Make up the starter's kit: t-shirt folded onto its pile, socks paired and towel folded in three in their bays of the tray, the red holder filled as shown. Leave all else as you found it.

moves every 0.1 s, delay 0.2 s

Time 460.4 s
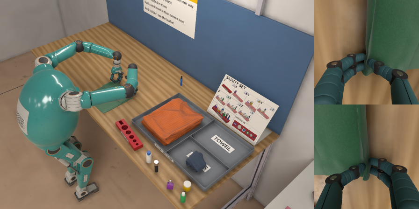C543 R452865679489599492578513561004t500490642i512511645m488511645e455800609 L420866717489599491422486439003t500510642i512490645m488491644e354795737

R499501499t500514494i500487495m500486495 Lt500487494i500511496m500510496
Rt500514493m500486494 L498501500t500486493i500512495m500511495
R500502499m500485494 Lt500485493i500513495m500512495
Rt500515492i500486494
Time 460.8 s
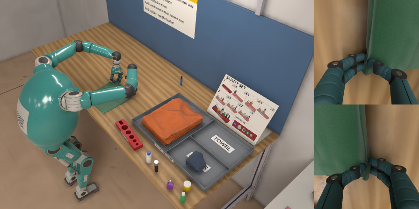C543 R451865678489599492578513561002t500492642i512510645m488511646e455800609 L420866717489599491422486439000t500509643i512491645m488492644e354795737

L500502501
Lt500484492i500514494m500513495
Rm500485493
Lm500513494
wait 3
R499497498 L499498500501500499500
R498492497500500499500 L498493499
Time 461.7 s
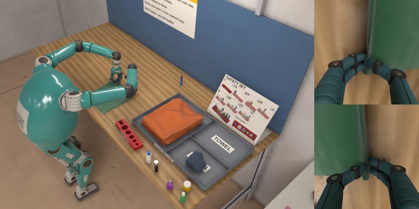C543 R451865678489599492578513561001t500492642i512510645m488511646e455800608 L420866717489599491422486439000t500508643i512491645m488492645e354795737

R497487497501500498500 L497486498502500498500
R496482498502500497500 L497481497503500497500m500513494
R495479498503500497500 L497479497503500497500i500514494
R495478497502500497500 L497479497502500497500
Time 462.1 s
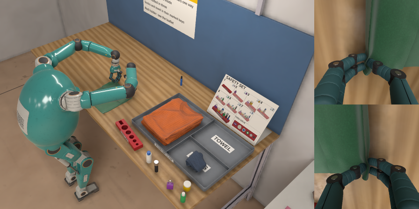C543 R450861677491599493578511561001t500492642i512510645m488510646e456798607 L419862716492599494422489438000t500508643i512492645m488492645e352792738

R495479497502499497500 L497479497502500497500e494485503
R496479498502499497500 L497478498503500497500e494483502
R497478498503500497500 L497478497502500497500
R497478498503500497500 L498478497502500497500
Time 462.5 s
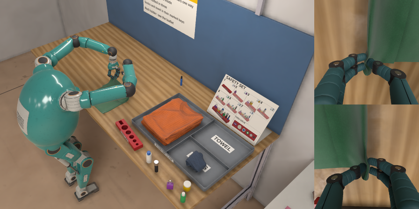C543 R448852676497600497578505562001t500492642i512510645m488510646e457793604 L417852715497600498422496438000t500508643i512492645m488492645e349786740

R497479498503500497500t500515493 L497479498502500497500
R498478498503500498500 L498478498502500496500
R497478498503500498500 L498478498502500496500
R497478498503500497500 L498478498502500497500
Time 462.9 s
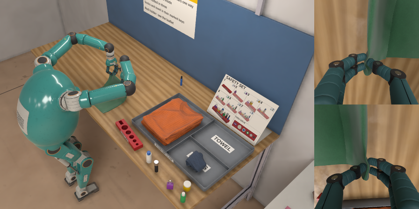C543 R447842676502600502578497562001t500492642i512510645m488511646e458787601 L416842714502600501422502438000t500508643i512492645m488492645e346780741

R498478498503500497500 L498478498502500497500
R498479498503500497500 L498479498502500496500
R499478499503500497500 L498478499502500496500m500514494
R499478499503500497500 L498478499502500496500
